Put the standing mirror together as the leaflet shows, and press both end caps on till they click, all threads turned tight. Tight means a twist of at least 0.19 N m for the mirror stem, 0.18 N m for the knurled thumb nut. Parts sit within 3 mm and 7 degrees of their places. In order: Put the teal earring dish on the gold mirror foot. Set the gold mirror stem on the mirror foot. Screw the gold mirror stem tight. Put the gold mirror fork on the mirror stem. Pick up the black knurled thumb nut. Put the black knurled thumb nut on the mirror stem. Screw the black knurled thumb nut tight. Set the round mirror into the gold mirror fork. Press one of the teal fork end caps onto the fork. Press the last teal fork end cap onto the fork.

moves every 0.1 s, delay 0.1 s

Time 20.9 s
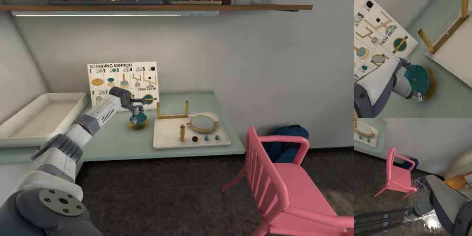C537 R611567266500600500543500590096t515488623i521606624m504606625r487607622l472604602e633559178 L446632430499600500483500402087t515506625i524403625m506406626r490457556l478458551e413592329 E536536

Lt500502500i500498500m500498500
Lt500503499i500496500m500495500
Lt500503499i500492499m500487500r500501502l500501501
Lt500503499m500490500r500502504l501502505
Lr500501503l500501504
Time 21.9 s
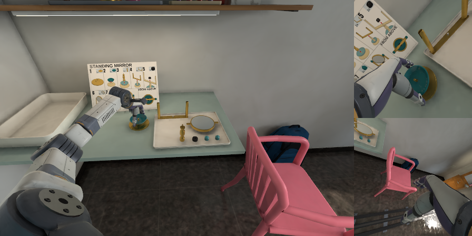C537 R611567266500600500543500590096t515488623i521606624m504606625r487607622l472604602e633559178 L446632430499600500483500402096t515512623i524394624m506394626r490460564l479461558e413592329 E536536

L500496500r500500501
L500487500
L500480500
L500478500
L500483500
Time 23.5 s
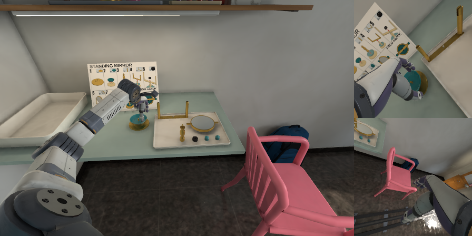C537 R611567266500600500543500590096t515488623i521606624m504606625r487607622l472604602e633559178 L456622424499600500496500400070t515497624i524413626m506411625r490460566l479461559e415592330 E536536

L552490472500480500500t500496500i500504500m500505500
L553490471500481500500t500497500m500504500
L553489471499481500500t500501500i500501500m500501500
L552489472499481500500t500494499i500503499m500504499r500500499e549507513
L546490475499483500500t500498500i500502500m500501500r501500500e546503511
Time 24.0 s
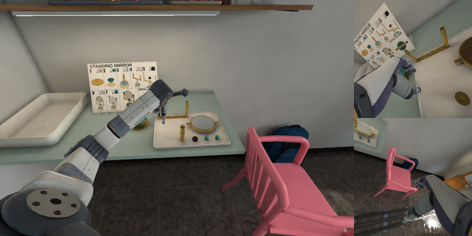C537 R611567266500600500543500590096t515488623i521606624m504606625r487607622l472604602e633559178 L484616409500600501533501406047t515485624i524423626m506423625r490460566l479461559e433599336 E536536

L540492479499486500500t500492499i500504499m500503499r500500498l500499499e541500509
L536493481499488500500t500501500i500499500m500498500r500500501l500500501e525481515
L531494484500489500500m500498500l500500501e507459521
L522495487500491500500m500498501r500500501e499453521
L510498493499494500500e500470512
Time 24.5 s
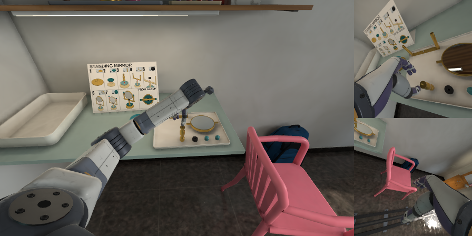C537 R611567266500600500543500590096t515488623i521606624m504606625r487607622l472604602e633559178 L503612399500600501553500415040t515480624i524425625m506425624r490460566l479461559e448592343 E536536

hold
hold
hold
L500501500
L500508500500501500500
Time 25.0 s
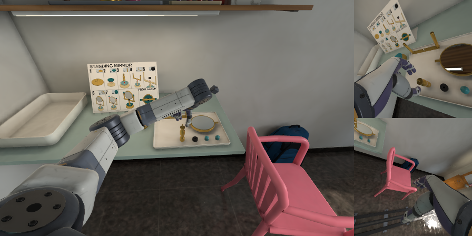C537 R611567266500600500543500590096t515488623i521606624m504606625r487607622l472604602e633559178 L507611397500600500559500420044t515483624i524424625m506423625r490460566l479461560e448585346 E536536

L501517500
L500524500500501500500
L500525500
L500524500
L501520500
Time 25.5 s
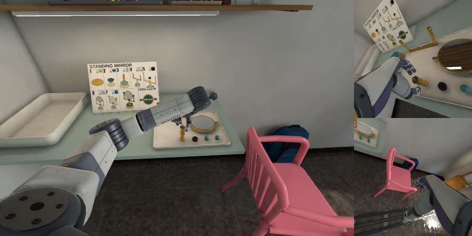C537 R611567266500600500543500590096t515488623i521606624m504606625r487607622l472604602e633559178 L507620397500600500558500419044t515483624i524424625m506424625r490460566l479461560e447589344 E536536

L500517500
L500512500
L500507500
hold
hold
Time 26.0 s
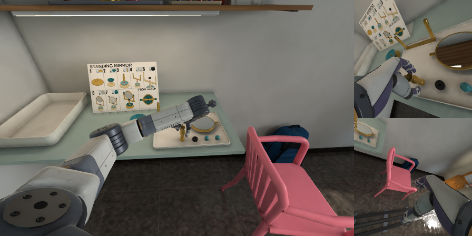C537 R611567266500600500543500590096t515488623i521606624m504606625r487607622l472604602e633559178 L507627397500600500558500419044t515483624i524424625m506424625r490460566l479461560e446592343 E536536

hold
Lt500495500i500504500m500505500
hold
Li500504500m500505500
Lt500497500i500504500m500505500
Lt500497500i500504500m500505500
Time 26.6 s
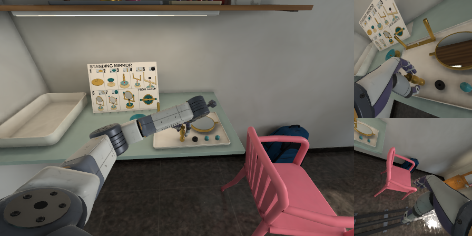C537 R611567266500600500543500590096t515488623i521606624m504606625r487607622l472604602e633559178 L507627397500600500558500419034t515478624i524428625m506429625r490460566l479461560e447592343 E536536

Lt500497500i500504500m500505500
Lt500497500i500504500m500505500
Lt500497500i500504500m500505500
Lt500497500i500504500m500505500
Lt500496500i500504500m500505500
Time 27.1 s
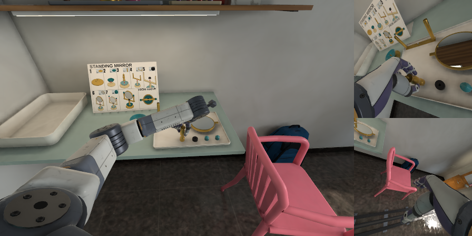C537 R611567266500600500543500590096t515488623i521606624m504606625r487607622l472604602e633559178 L507627397500600500558500419023t515474624i524435625m506437625r490460566l479461560e446592343 E536536

Lt500501500i500504500m500500499
Li500504500m500499499
Li500504500
Lt500495499i500500499m500503499
Lt500490498i499502499m500505499r500500497l500500498
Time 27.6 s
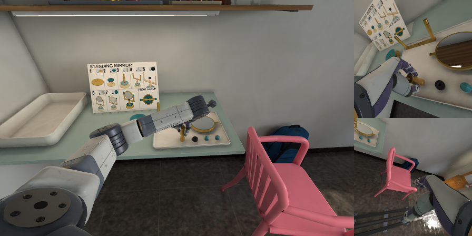C537 R611567266500600500543500590096t515488623i521606624m504606625r487607622l472604602e633559178 L507627397500600500558500419022t515475624i524440625m506437625r490460566l479461560e446592343 E536536

Lt500492499i499501499m500504499l501500497
Lt500492499i499503499m500504499r500500497
Lt501492498i499505498m500505498r500500497l501499497
Lt501491498i499505499r500500497
Lr500500497l500500498
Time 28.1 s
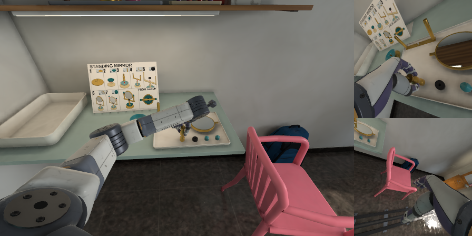C537 R611567266500600500543500590096t515488623i521606624m504606625r487607622l472604602e633559178 L507627397500600500558500419019t515472624i523439625m506438625r490460562l479460556e447592343 E536536

Lr500500497l500500498
L500499500t500491498l500500498
L500492500r500499497l500499498
L499484500
L495479502500498499500
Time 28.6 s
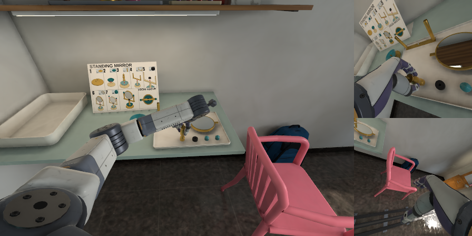C537 R611567266500600500543500590096t515488623i521606624m504606625r487607622l472604602e633559178 L507625396500600500558500419019t515472624i523439625m506438625r490459558l479460552e447591343 E536536

L489479506500495500500r499499499l500499499
L476479514500488500500t501490497m499506498e494487504
L463481521500482500500t501488497i499505498m499507498r500499499l500499499e491486504
L451488527500477500500t501487496i499506498m500507497r500498499e489487503
L446495530500474500500e489488502
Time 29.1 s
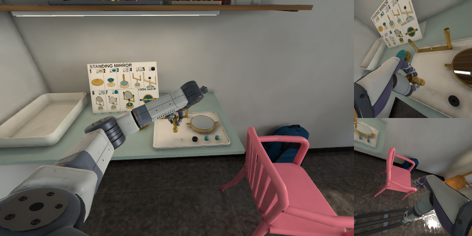C537 R611567266500600500543500590096t515488623i521606624m504606625r487607622l472604602e633559178 L496615403501600500572500431018t515472624i523439625m506439625r490458556l478458551e444586345 E536536

L444499531500473500500e491488502
L444500531500473500500e496489503
L444500531500473500500e501489504
L445500531500473500500
L447500530500474501500
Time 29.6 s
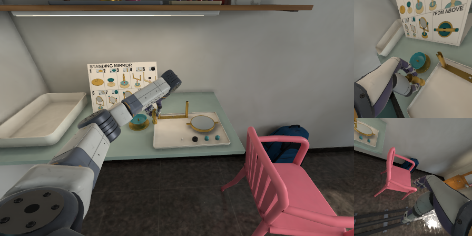C537 R611567266500600500543500590096t515488623i521606624m504606625r487607622l472604602e633559178 L468615418501600500596499471018t515472624i523439625m506439625r490457556l478458551e441581346 E536536

L450500529500476501500
L458499524501480501500
L469499517501485501500
L483499510501491501500
L494499504
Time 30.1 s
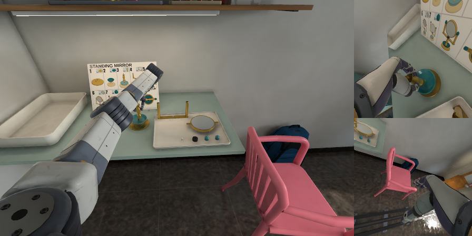C537 R611567266500600500543500590096t515488623i521606624m504606625r487607622l472604602e633559178 L447615429501600499600499507018t515472624i523439625m506439625r490457556l478458551e452572350 E536536

hold
hold
L499504500
L498508499
L499510499
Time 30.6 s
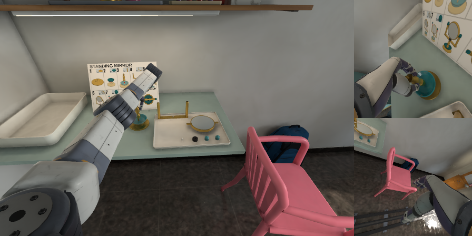C537 R611567266500600500543500590096t515488623i521606624m504606625r487607622l472604602e633559178 L446616430500600500600500508018t515472624i523439625m506439625r490457556l478458551e454570350 E536536

L500508500
hold
L500501500
hold
hold
L500501500500505500500t500488497i500505498m499507497
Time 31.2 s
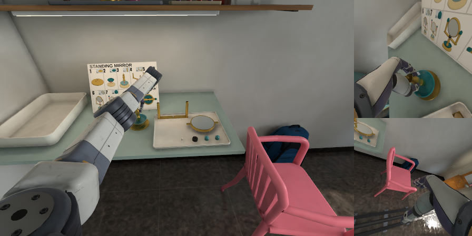C537 R611567266500600500543500590096t515488623i521606624m504606625r487607622l472604602e633559178 L445619430500600500600500508018t515472624i523439625m506439625r490457556l478458551e454572350 E536536

L500502500501511501500
L500504500501523501500t500489498
L500503500500534500500t500490498i499504499e447514486
L499502499499547500500
L500501499500557500500i499503499
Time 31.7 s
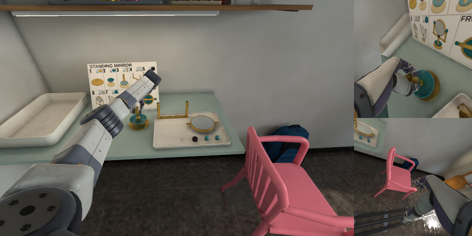C537 R611567266500600500543500590096t515488623i521606624m504606625r487607622l472604602e633559178 L445620430499600501598501480018t515472624i524440625m505438625r490457556l478458551e440578346 E536536

L500501499500562500500
L500501499499563500500
L500501500499561500500
L500501500500557499500t497491498i499505499e465481481
L500501500500552499500
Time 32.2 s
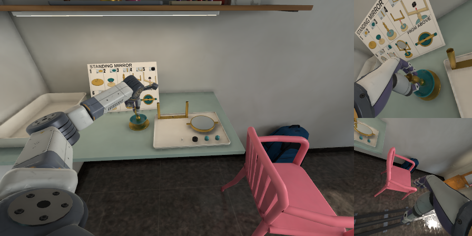C537 R611567266500600500543500590096t515488623i521606624m504606625r487607622l472604602e633559178 L446621430499600500535500406018t517471624i524438625m505439625r490457556l478458551e412576334 E536536

L499501500500548499500
L499501500500545499500
L499501500500544499500
L499501500501543500500
L498501501500544500500
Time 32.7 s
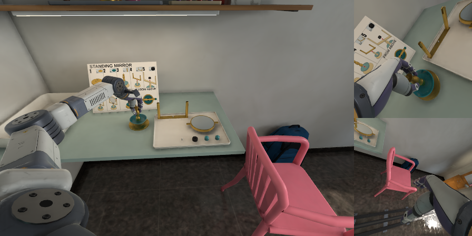C537 R611567266500600500543500590096t515488623i521606624m504606625r487607622l472604602e633559178 L446621429499600500461499408018t515471624i524439625m505438625r490457556l478458551e407572332 E536536

L499501501500534499500
L499501501500517499500
hold
hold
hold
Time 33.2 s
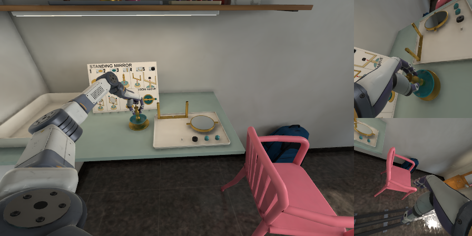C537 R611567266500600500543500590096t515488623i521606624m504606625r487607622l472604602e633559178 L446620429500600501420500440018t515471624i524439625m505439625r490457556l478458551e415575337 E536536

L499501501500498500500t499494498i500503499m500505498
L499501501500494500500t500498500i500501500m500501500
L499501501500485500500t500501500i500499500m500499500
L499501501500475500500t500503500i500496500m500497500
L499501500500466500500
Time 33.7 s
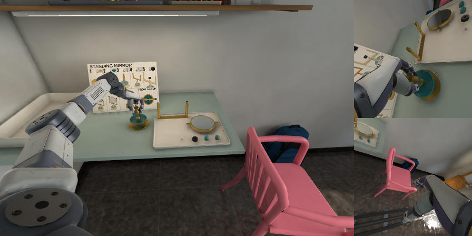C537 R611567266500600500543500590096t515488623i521606624m504606625r487607622l472604602e633559178 L446620430500600500423500436019t515473625i524439625m505438625r490457556l478458551e413575336 E536536

L500501500500460500500
L501500500501457499500t500499500
L501500500501455499500t500499500
L501500500500455499500i500499500m500498500r500501502l500501501
L500500501500451500500r500504504l501503503
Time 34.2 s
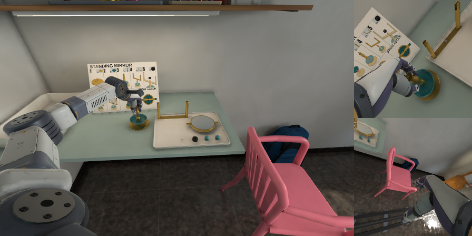C537 R611567266500600500543500590096t515488623i521606624m504606625r487607622l472604602e633559178 L446621430500600500483500401024t515474624i524435625m505435625r490457556l478458551e406572331 E536536

L500500501500447500500m501498500r500501505l500501504
L501500501500444500500i499499500r500501503l500501503
L501499500500442500500t500499500r500499504l500500502
L501500500500443500500l500499503
L501500500499444500500r500500503l500499503e561501525
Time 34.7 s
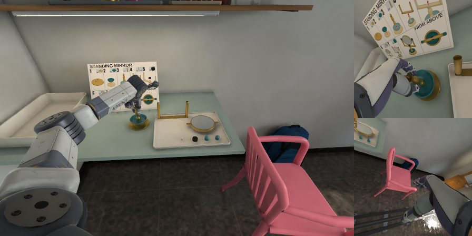C537 R611567266500600500543500590096t515488623i521606624m504606625r487607622l472604602e633559178 L445621430500600501567500426026t515474624i523434625m506433625r490459561l478461555e419578339 E536536

L501501499499452501500l501500502
L501500499499460501500r500501501
L501500499499466500500r500501501
L501500499499473500500l500501501
L501500498499484500500
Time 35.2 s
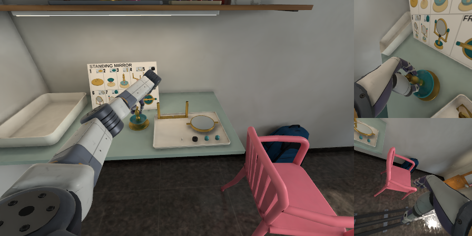C537 R611567266500600500543500590096t515488623i521606624m504606625r487607622l472604602e633559178 L445621430500600501600500494025t515473624i523433625m506433625r490460565l479460558e446576348 E536536

Lr500500501
hold
hold
Lt500496500i500503500m500503500
L500501501500501500500t500495500i500504500m500505500
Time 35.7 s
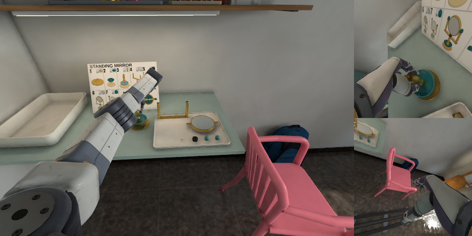C537 R611567266500600500543500590096t515488623i521606624m504606625r487607622l472604602e633559178 L446621429500600500600500508025t515473624i523433625m506433625r490460566l478461559e454572350 E536536

L500501500500502500500t500495500i500504500m500505500
L499501500500503500500t500499500i501500500m500501500
L499501500500505500500t501495499i500501500m500502499
L499501501500510500500t501490497i499503499m500503498r500500497l501499498
L499501501500521500500t501487496i499505498m500505498
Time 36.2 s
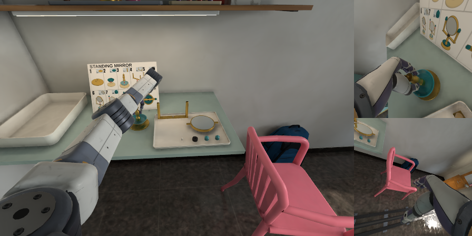C537 R611567266500600500543500590096t515488623i521606624m504606625r487607622l472604602e633559178 L446621430500600500600500504020t515471625i524436625m506436625r490460566l478461559e452574349 E536536

L499500500500534500500r500500497l501500497
L498500500500548500500t500488497i500505499m500506498r500500497l500500498e435508481
L498500500500558500500r500500497l500500498
L499500500500563500500r500500497l500500498
L499500500500564500500i499503499r500500497l500499498
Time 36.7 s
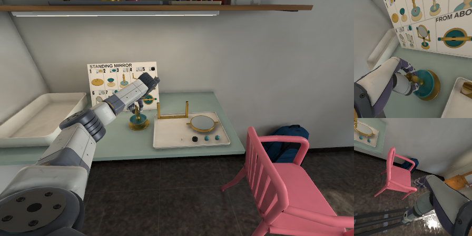C537 R611567266500600500543500590096t515488623i521606624m504606625r487607622l472604602e633559178 L445621430499600500583501444018t516471625i524438625m506437625r490460561l479460555e427578342 E536536

L499500500500561500500
L499500500500557499500m499504499r500499498l500499498e466480482
L499500501500552499500
L499500501500547499500
L499500501501544499500t498489497i500505499m500505498r499499499l500499498
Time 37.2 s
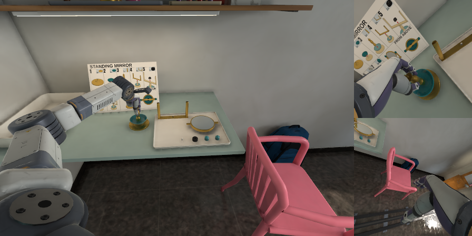C536 R611567266500600500543500590096t515488623i521606624m504606625r487607622l472604602e633559178 L446621429499600499497499400018t517470624i523437625m506437625r490459558l478459552e407572332 E536536

L499500501501543499500
L499500501500543499500
L499500502500543500500t497489497r500499499
L500500501500533500500
L500500501501518499500
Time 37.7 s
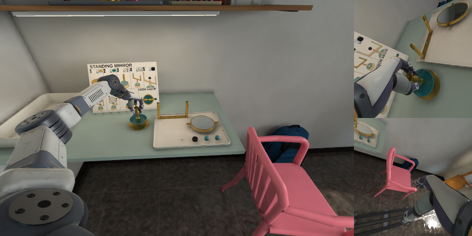C537 R611567266500600500543500590096t515488623i521606624m504606625r487607622l472604602e633559178 L445621429499600500430499428018t517470625i524437625m506437625r490458556l478458551e411574335 E536536

hold
hold
hold
L500500501500498500500t498492498i499503499m500504499r500499500
L500500501500494500500t499498500i500501500m500501500r500499500
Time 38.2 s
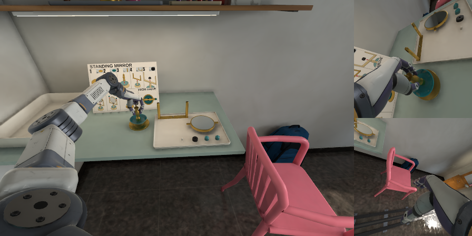C537 R611567266500600500543500590096t515488623i521606624m504606625r487607622l472604602e633559178 L445621429500600501420500440018t516470625i524437625m506437625r490458556l478458550e415575337 E536536

L500500501500485500500t500501500i500499500m500499500r500501500
L499501501500475500500t500503500i500496500m500496500r500501500
L500501500500467500500
L501500500500461500500m500498500
L501500500500459500500r500501502l500501501
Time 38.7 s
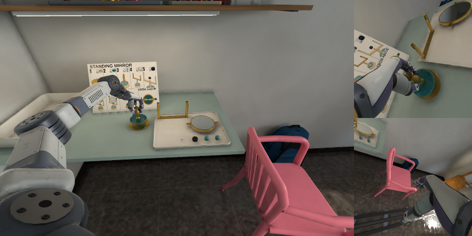C537 R611567266500600500543500590096t515488623i521606624m504606625r487607622l472604602e633559178 L445621430499600500442500418024t515473625i524434625m506433625r490458556l478458550e408573332 E536536

L501500500500457499500r500503503l501502505
L501500500501455499500r500501506l500501504
L500500501501451500500l501502504
L500499501500447500500r500500503l500501504
L501500501500444500500r500500502l501501504
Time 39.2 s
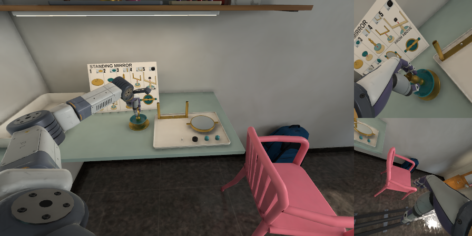C537 R611567266500600500543500590096t515488623i521606624m504606625r487607622l472604602e633559178 L445621430500600500514501401025t515473625i524433625m506433625r490460562l478460555e408573332 E536536

L501500500500443500500r500500502
L501501500500443500500r500500502
L500501500499444500500t500499499r500500502e560502525
L501500499499450500500
L501500499499460501500
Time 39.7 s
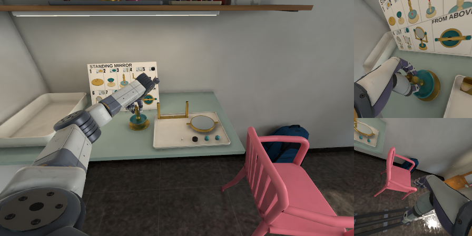C537 R611567266500600500543500590096t515488623i521606624m504606625r487607622l472604602e633559178 L445621430501600501589500455026t515474625i524433625m506433625r490460565l479461559e430579343 E536536

L501501499499466501500
L500500499499472500500
L501500499499483500500
L500500499
hold
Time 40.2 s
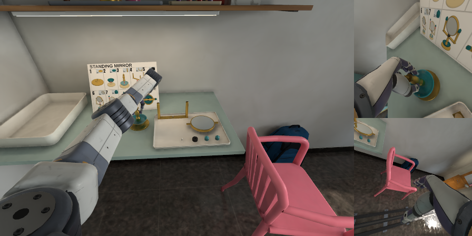C537 R611567266500600500543500590096t515488623i521606624m504606625r487607622l472604602e633559178 L445621430500600500600500508025t515473624i524433625m506433625r490460566l479461559e453573350 E536536

hold
Lt500499500i500502500m500503500
Lt500501500i500505500m500505500
L500500500500501500500m500505500
L500500500500503500500i499505500m500505500
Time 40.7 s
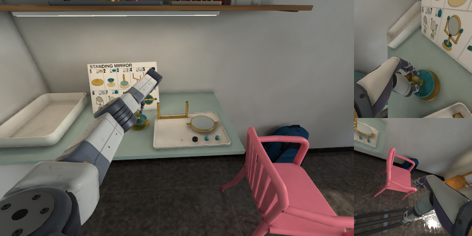C537 R611567266500600500543500590096t515488623i521606624m504606625r487607622l472604602e633559178 L445621430500600500600500508023t515473624i524435625m506436625r490460566l479461559e454572350 E536536

L500501500500506500500i499505500m501500500
L501501500500510500500i500506500
L501500500500521500500t500497500i500502499m500503499
L501500500500534500500t500492499i499503498m499506498r500499498l500499498
L500500500500548499500t500495499i499502498m500504498r500500497l500500497e435508481
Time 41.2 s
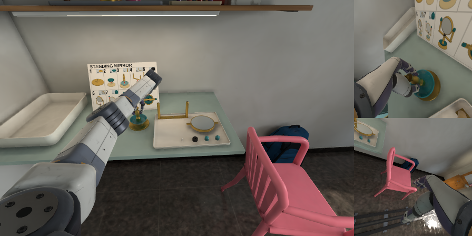C537 R611567266500600500543500590096t515488623i521606624m504606625r487607622l472604602e633559178 L445621430499600500600501492021t515474624i524439626m507438626r490460566l479461559e445576348 E536536

L500500500500558499500i499504499r500500497
L500500499500563500500t500494499m500503499r500500497l500500498
L501500499500563500500t500493498i499504499m500504499r500500497l501499498
L501500499500560499500t499492498i499506498r500500497l501499498
L501499499500557499500t499492498m500506498r500500497l501499498e466481481
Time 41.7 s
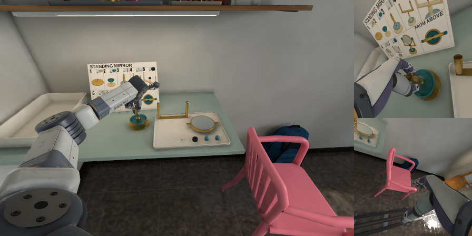C537 R611567266500600500543500590096t515488623i521606624m504606625r487607622l472604602e633559178 L445622430499600500551501414019t516472624i524438626m506439625r490460561l479461555e415576336 E536536

L500499499500552499500i499508497l500500498
L500499500500547499500r500499498l500500498
L500500500500543499500t499493498l500499498
L500499499500542499500i499507498r499499499
L499499499500542499500r499499499l500499499
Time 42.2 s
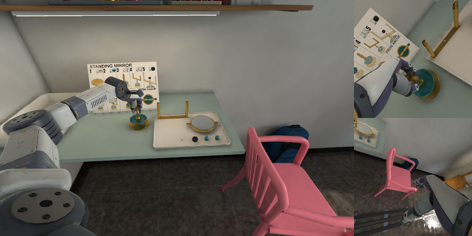C537 R611567266500600500543500590096t515488623i521606624m504606625r487607622l472604602e633559178 L446622429499600500467500406018t516471624i524438625m506438626r491459558l479460552e406571331 E536536

L499499500500542500500
L499499500500533499500
L500499499500517499500t499492498r500499499
hold
L499499499
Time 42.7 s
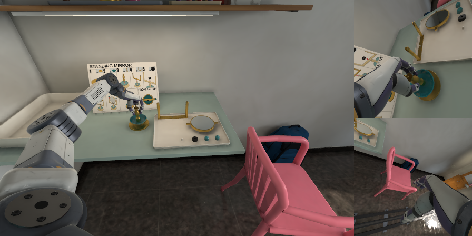C537 R611567266500600500543500590096t515488623i521606624m504606625r487607622l472604602e633559178 L445622429500600501420501440018t515472624i524439625m507439625r490458556l478459551e415575336 E536536

hold
Lt500494499i499504499m500504498
L499499499499498500500t500498500i500501500m500501500
L499499500499494500500t500501500i500499500m500499500
L499500500500484500500t500503500i500498500m500498500
L499500499500474500500
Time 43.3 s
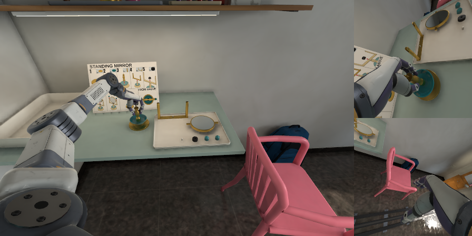C537 R611567266500600500543500590096t515488623i521606624m504606625r487607622l472604602e633559178 L446622429500600500422500438020t515473624i525437626m507437626r490458556l478459551e414575336 E536536

L499500499500466500500t500501500
L500500500500461500500t500498500
L501500500500458500500i500500499
L501500500500457499500
L500500500500456499500
